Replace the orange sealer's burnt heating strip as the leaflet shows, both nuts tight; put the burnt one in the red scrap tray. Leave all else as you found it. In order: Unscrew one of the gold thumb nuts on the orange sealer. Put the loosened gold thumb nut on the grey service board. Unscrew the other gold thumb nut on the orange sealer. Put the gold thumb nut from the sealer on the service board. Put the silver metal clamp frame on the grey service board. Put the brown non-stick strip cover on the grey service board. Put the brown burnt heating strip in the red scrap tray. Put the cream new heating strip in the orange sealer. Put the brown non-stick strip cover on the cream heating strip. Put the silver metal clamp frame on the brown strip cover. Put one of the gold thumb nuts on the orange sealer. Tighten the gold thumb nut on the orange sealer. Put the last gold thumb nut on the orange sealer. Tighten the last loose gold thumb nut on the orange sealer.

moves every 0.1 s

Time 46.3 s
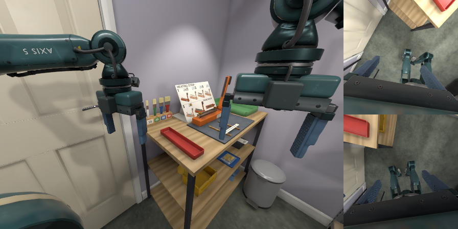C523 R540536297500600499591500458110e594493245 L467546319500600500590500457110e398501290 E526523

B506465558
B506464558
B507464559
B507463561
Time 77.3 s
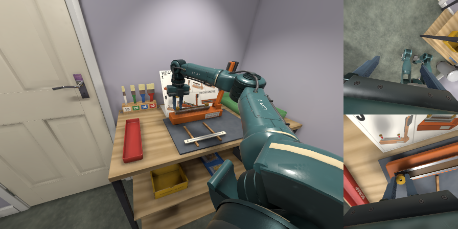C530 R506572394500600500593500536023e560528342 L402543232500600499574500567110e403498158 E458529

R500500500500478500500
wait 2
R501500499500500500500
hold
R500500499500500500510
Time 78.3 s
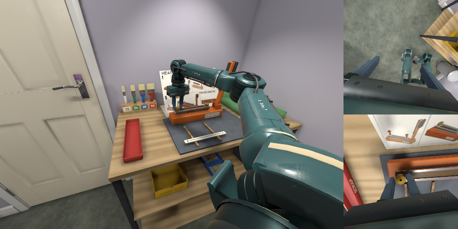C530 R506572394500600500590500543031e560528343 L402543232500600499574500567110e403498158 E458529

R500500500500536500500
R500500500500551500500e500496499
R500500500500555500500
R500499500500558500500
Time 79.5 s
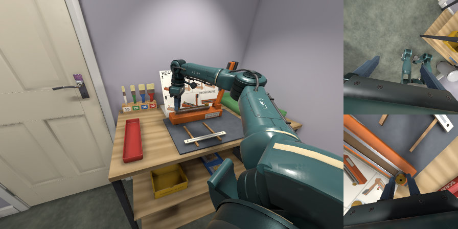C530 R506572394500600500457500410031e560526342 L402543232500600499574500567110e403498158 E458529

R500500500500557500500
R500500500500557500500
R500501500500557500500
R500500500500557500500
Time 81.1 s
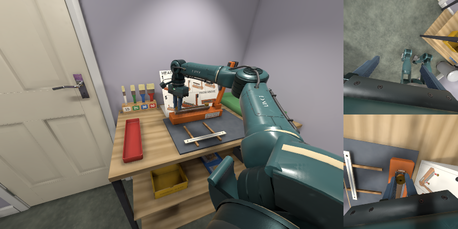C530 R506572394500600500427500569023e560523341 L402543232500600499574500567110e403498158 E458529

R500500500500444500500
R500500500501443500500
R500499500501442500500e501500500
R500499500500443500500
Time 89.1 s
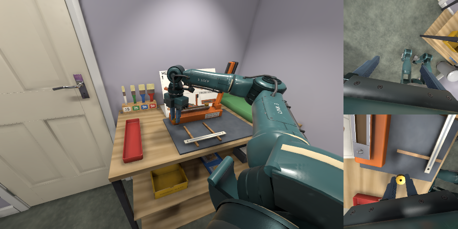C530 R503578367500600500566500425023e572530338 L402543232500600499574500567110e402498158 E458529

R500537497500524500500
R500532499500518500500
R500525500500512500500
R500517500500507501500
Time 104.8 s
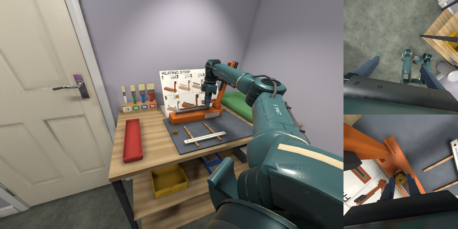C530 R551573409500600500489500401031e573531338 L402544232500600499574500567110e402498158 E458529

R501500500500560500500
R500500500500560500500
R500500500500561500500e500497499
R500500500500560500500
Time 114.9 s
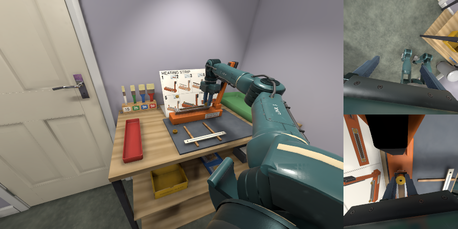C530 R551572410500600500558500419023e572531338 L402543232500600499574501567110e402498158 E458529

R500500499500442500500
R500500499500445500500
R500500499500460500500
R500500499500476500510
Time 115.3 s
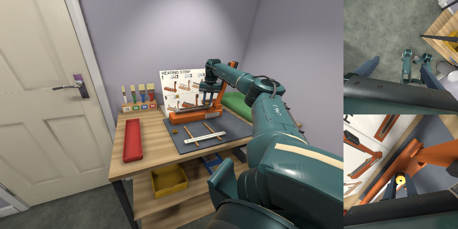C530 R551572410500600500597500475023e573532338 L402543232500600499574501567110e402498158 E458529

R500500499500489500508
hold
hold
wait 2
R500500500500525500500e499497501
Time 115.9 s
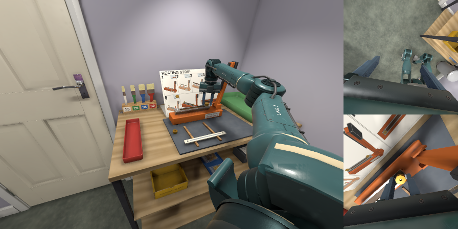C530 R551572409500600500598500480031e573532338 L402543232500600499574500567110e402498158 E458529

R500500500500550500500
R500500500500559500500
R500500500500560501500
R500500500500560501500e500496500
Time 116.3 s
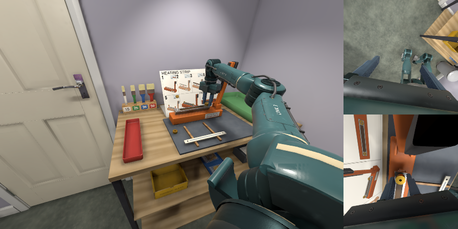C530 R551572410500600500554500416031e573531338 L402543232500600499574500567110e403498158 E458529

R500500500500560500500
R499500500500560500500
R499500500500560500500
R500500500500560500500
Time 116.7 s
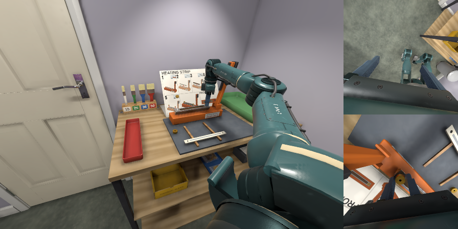C530 R551572409500600500467500405031e573530338 L402543232500600499574500567110e403498158 E458529

R500500500500560500500
R501501500500560500500
R501500500500560500500
R500500500500561500500e500498500
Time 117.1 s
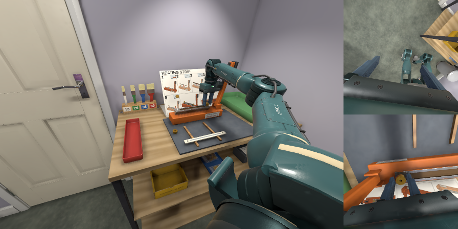C530 R551572409500600500405500467031e573531338 L402543232500600499574500567110e403498158 E458529

R500500500499555500487
R499500500500535500500
R500500500500513500500
R500500500
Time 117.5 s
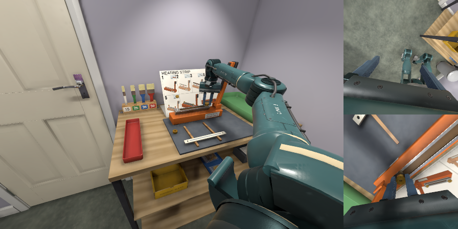C530 R551572409500600500402500520024e573531338 L402543232500600499574500567110e402498158 E458529

R500500500500496500500
R500500500500475500493
R500500500500454500504
R500500500500445500500
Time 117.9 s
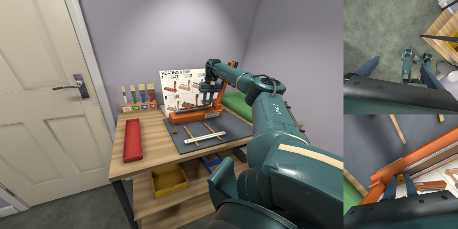C530 R551572409500600500401500485023e573531338 L402543232500600499574500567110e403498158 E458529

R500500500500443500500
R500500500500442500500e500496499
R500500500500442500500
R499500500500443500500
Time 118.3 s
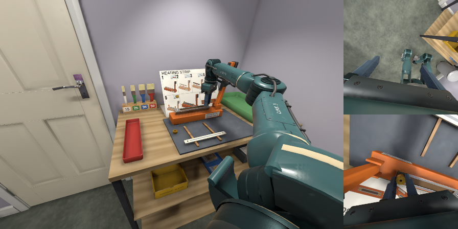C530 R551572410500600500446500416023e573530338 L402543232500600499574500567110e402498158 E458529

R499500500500442500500
R499500500500442501500
R499500500500442501500
R499500500500442500500
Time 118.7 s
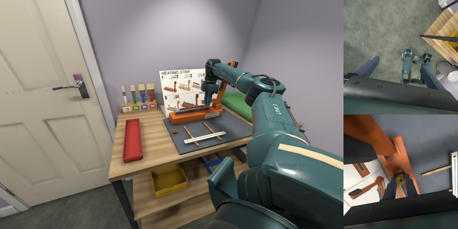C530 R551572410500600500530500405023e572531338 L402543232500600499574500567110e402498158 E458529

R499500499500442500500
R499500499500443501500
R499500499500445500500
R499500499500459500500e500497500
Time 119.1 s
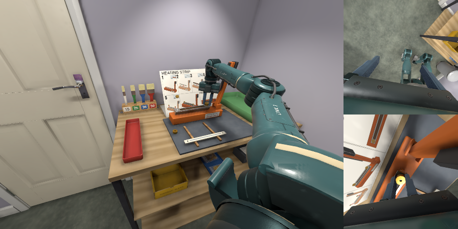C530 R551572410500600500591500459023e573532338 L402543232500600499574500567110e402498158 E458529

R500500499500476500510
R500500499499489500508
hold
hold
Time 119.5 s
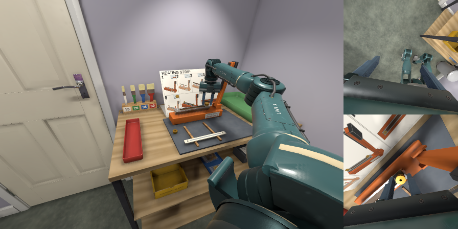C530 R551572410500600500598500480033e572531338 L402543232500600499574500567110e403498158 E458529

hold
hold
hold
hold
R500500500500525500500
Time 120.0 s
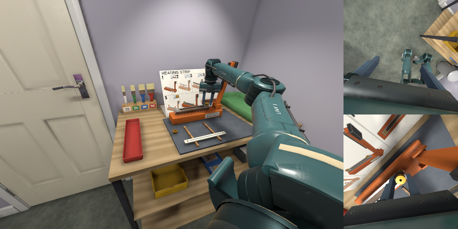C530 R551572410500600500598500480031e572531338 L402543232500600499574500567110e403498158 E458529

R500500500500550500500
R500500500500560500500
R500500500500560500500
R500500500500559500500
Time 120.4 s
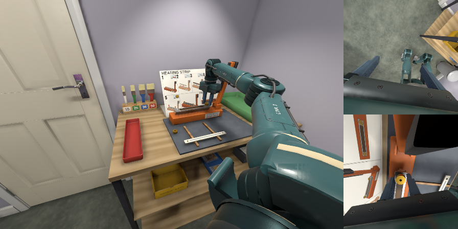C530 R551572410500600500553500415031e572531338 L402543232500600499574500567110e403498158 E458529

R500500500500559500500
R500500500500561500500e501497499
R500500500500561500500
R500500500500559500500
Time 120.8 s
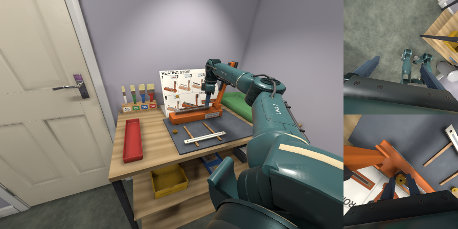C530 R551572410500600500466500406031e573531338 L402544232500600499574500567110e402498158 E458529

R500501500500559500500
R500500500500560499500
R500500500500560499500
R500500500500560500500e500497499
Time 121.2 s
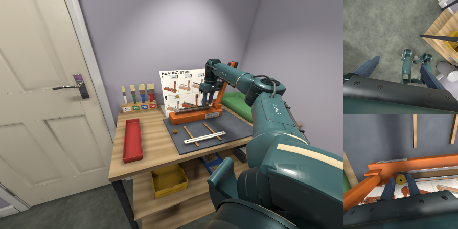C530 R551572410500600500406500467031e573531338 L402544232500600499574500567110e402498158 E458529

R500500500500556500469
R500499500500534500500
R500500500500512500500
R500500500
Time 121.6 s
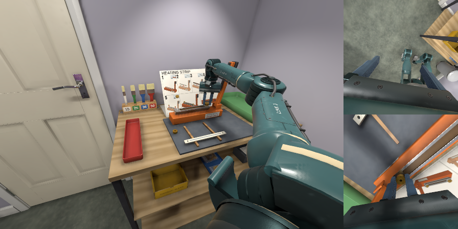C530 R551572410500600500402500520023e573530338 L402543232500600499574500567110e403498158 E458529

R500500500500496500500
R500500500500476500500
R500500500500454500500
R500500500500445500500
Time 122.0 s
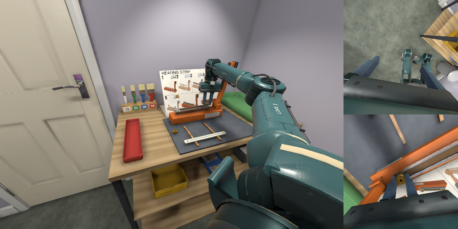C530 R551572410500600500401500485023e572530338 L402543232500600499574500567110e403498158 E458529

R500500500500443500500
R500500500500442501500
R500500500500442501500
R500500500500442500500e500497499
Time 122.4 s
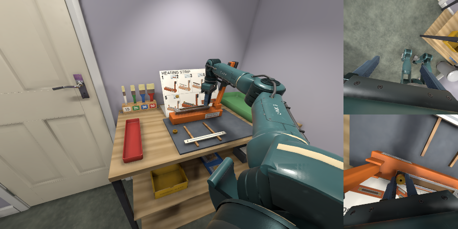C530 R551572410500600500446500416023e573531338 L402543232500600499574500567110e403498158 E458529

R500500500500441500500
R500500500500441500500
R500500500500442500500
R500500500500443500500
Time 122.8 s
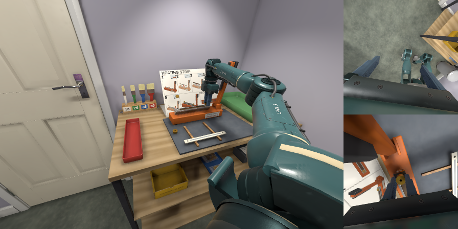C530 R551572410500600500530500405023e573531338 L402543232500600499574500567110e403498158 E458529

R500500499500443500500
R500500499500442500500
R500500499500445500500
R500500499500460500500
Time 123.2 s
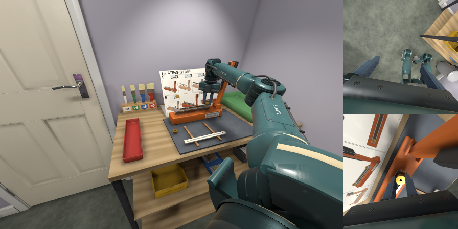C530 R551572410500600500591500459023e573531338 L402543232500600499574501567110e403498158 E458529

R500500499500476500510
R500500499500489500508
hold
hold
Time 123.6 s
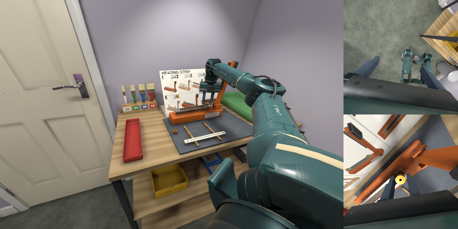C530 R551572409500600500598500481031e573532338 L402543232500600499574500567110e403498158 E458529

hold
hold
R500500500500522500500e500497500
R500500500500544500500
R499500500500551500500
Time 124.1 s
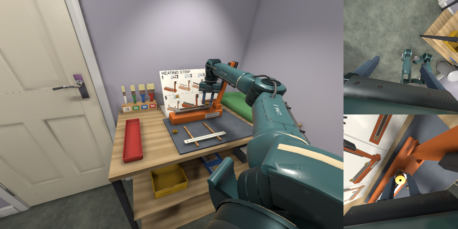C530 R551572409500600500587500450031e573531338 L402543232500600499574500567110e402498158 E458529

R500500500500549500469
R500500500500530500500
R500500500500510500500
hold
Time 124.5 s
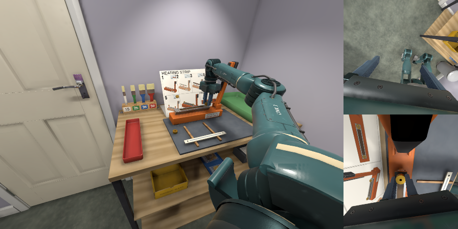C530 R551572409500600500555500417023e573531338 L402544232500600499574500567110e403498158 E458529

R501500500500497500500
R501499500500478500500
R501499500500459500500
R500498500500449500500e499496500
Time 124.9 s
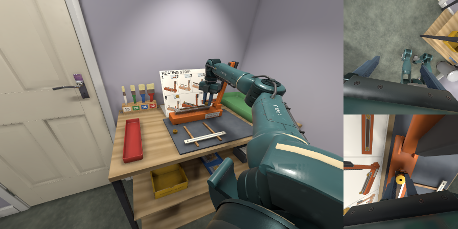C530 R551572409500600500578500437023e573532338 L402544232500600499574500567110e403498158 E458529

R500498500500451500500
R500498500500469500500
R500499500500488500500
hold
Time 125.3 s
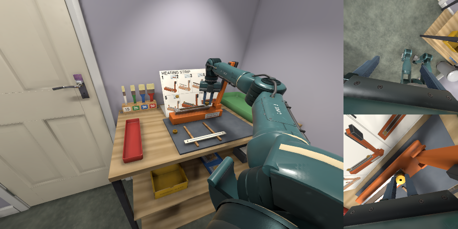C530 R551571409500600500598500480023e573531338 L402543232500600499574500567110e402498158 E458529

hold
R500494500
R501488498
R504487487
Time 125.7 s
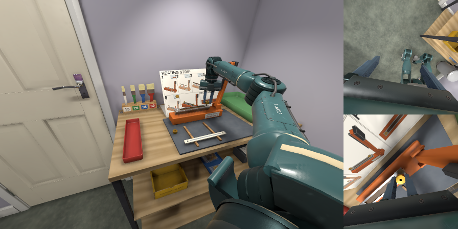C530 R551569409500600500598500480023e572530338 L402543232500600499574500567110e403498158 E458529

R509491474
R517499465
R522506462
R529513465
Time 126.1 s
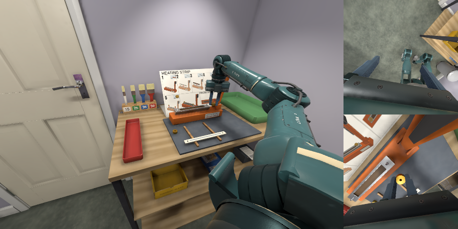C530 R558568396500600501598500480023e587537330 L402543232500600499574500567110e402498158 E458529

R533519471
R528526480
R520531487
R510534493499500500500
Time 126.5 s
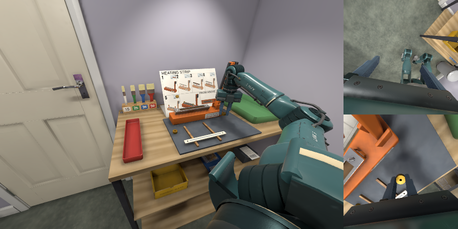C530 R570578387500600501598500480023e597549320 L402543232500600499574500567110e402498158 E458529

R504533498e505512492
R501527500
R500519500
R500514499
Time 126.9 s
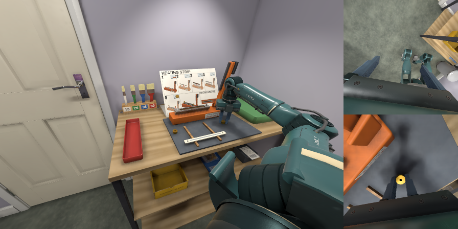C530 R571590386500600500598500480023e599552318 L402543232500600499574500567110e402498158 E458529

R500509500500500500513
R500505500
hold
hold
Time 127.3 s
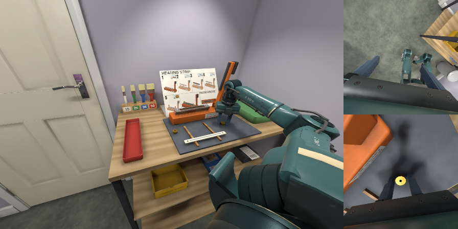C530 R571592386500600500598500480036e599552317 L402543232500600499574500567110e403498158 E458529

hold
hold
R500489500
R500477501
R499464501500501500500
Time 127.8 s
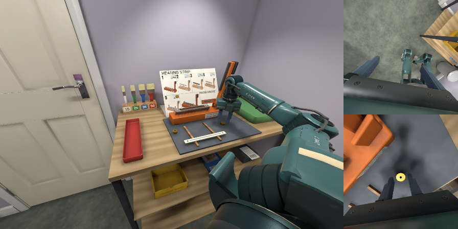C530 R571586386500600500598500480036e599551318 L402543232500600499574500567110e403498158 E458529

R496455501500503500500
R482457503500513500500
R467465506500524500500
R456474509500533500500
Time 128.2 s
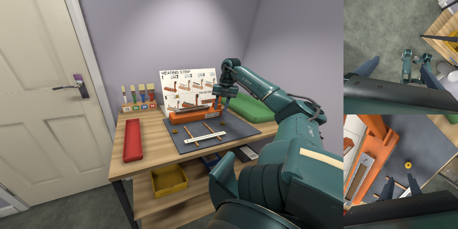C530 R561568388500600500590501456036e594544324 L402543232500600499574501567110e403498158 E458529

R452483510499536500503
R449489511499535500500e473473520
R448492513500533500506e470473519
R449495516501529500500
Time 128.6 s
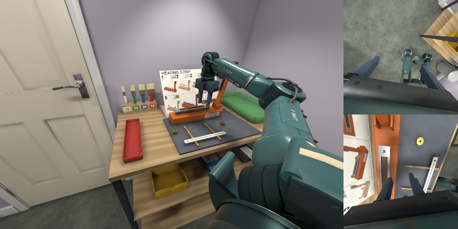C530 R539564393500600500557500418043e582533333 L402543232500600499574501567110e403498158 E458529

R450501517500524500504
R456505516500519500500
R465507513501515501500
R480510508501509501500
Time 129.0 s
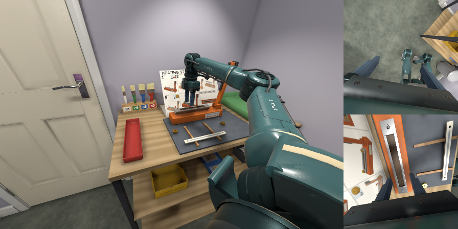C530 R521566399500600500533500406047e567526340 L402543232500600499574500567110e403498158 E458529

R493512503
R499509501
hold
R500501500
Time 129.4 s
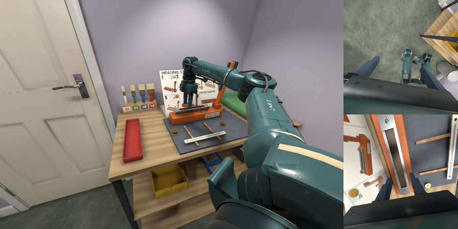C530 R520569399500600500532500405047e566527340 L402543232500600499574500567110e403498158 E458529

hold
hold
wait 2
R501507500
R501514500
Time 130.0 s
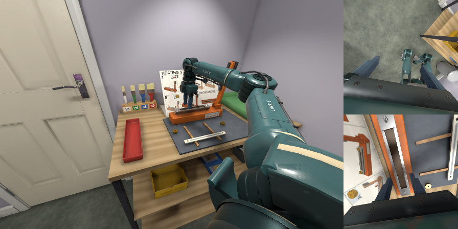C530 R521571399500600500532500405047e567528340 L402543232500600499574500567110e403498158 E458529

R501516500
R500513500
R500508500
R500503500
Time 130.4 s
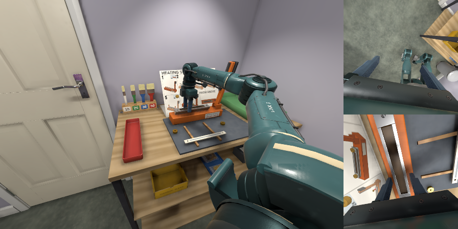C530 R521576399500600500532500405047e568530340 L402543232500600499574500567110e403498158 E458529

hold
R500500500500500500460
R500500500500500500460
R500500500500500500460
R500500500500500500463
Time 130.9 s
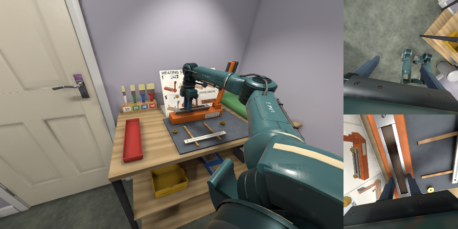C530 R521576399500600500532500405033e568530340 L402543232500600499574500567110e403498158 E458529

hold
hold
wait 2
R499498501506500502500
R499497502510500503500
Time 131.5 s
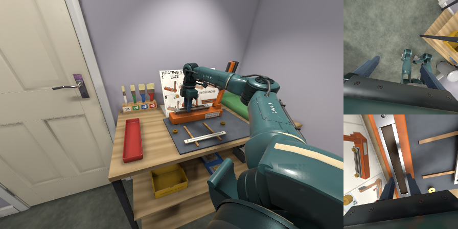C530 R521576399498600506532506405033e569530340 L402543232500600499574500567110e403498158 E458529

R500495502508500502500
R499495501
R499496501
R499495501499500500500
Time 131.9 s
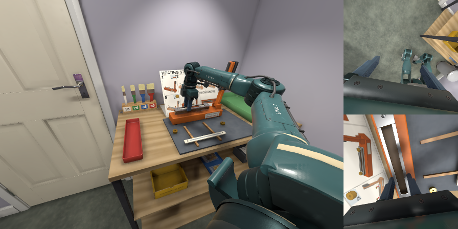C530 R521574400497600509532510406033e572531338 L402543232500600499574500567110e403498158 E458529

R500494500495500499500
R500495499491500497500
R500497499493500497500
R500499499
